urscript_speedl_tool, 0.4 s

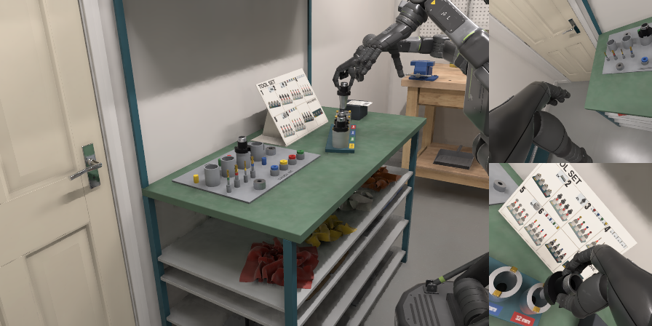R 435 457 2054, -3 100 2, -95 -4 31, 28, tips 17 24 124, 25 66 126, 8 68 126, -10 43 56, -22 42 51. L 359 246 1233, 0 100 0, 100 0 6, 96, tips 15 12 123, 21 -106 124, 4 -106 125, -13 -107 122, -28 -104 102. Base. Camera 668, -2 37 93, 100 5 0

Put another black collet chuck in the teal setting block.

speedl(in_tool([0.000, 0.000, 0.034, 0.01, -0.01, 0.04]), a=5) # right
rq_move(221) # right
set_thumb([0.000, 0.000, 0.000]) # right
set_index([0.000, 0.000, 0.000]) # right
set_middle([0.000, 0.000, 0.000]) # right
set_ring([0.000, 0.000, 0.000]) # right
set_little([0.000, 0.000, 0.000]) # right
speedl(in_tool([0.000, 0.000, 0.000, 0.00, 0.00, 0.00]), a=5) # left
rq_move(0) # left
set_thumb([0.000, 0.000, 0.000]) # left
set_index([0.000, 0.000, 0.000]) # left
set_middle([0.000, 0.000, 0.000]) # left
set_ring([0.000, 0.000, 0.000]) # left
set_little([0.000, 0.000, 0.000]) # left
set_base([0.000, 0.000, 0.000])
